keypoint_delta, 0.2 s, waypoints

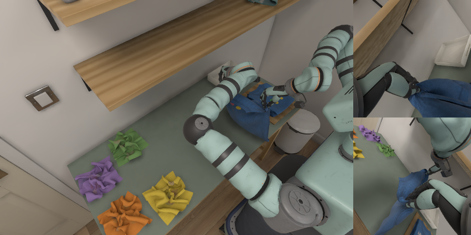R 323 628 539, 0 100 -1, -77 0 63, 0, tips 12 38 105, 18 47 106, 4 49 105. L 169 628 698, -15 96 21, 25 25 -94, 0, tips 13 -31 104, 18 -41 105, 3 -39 106. Base. Camera 1720, -5 78 62, 100 7 0

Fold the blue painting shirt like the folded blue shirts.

R521473513501501500501501500t506536478i497474486m500489495 L519475505499498511501496511t505465480i496525485m502513492 B500500500
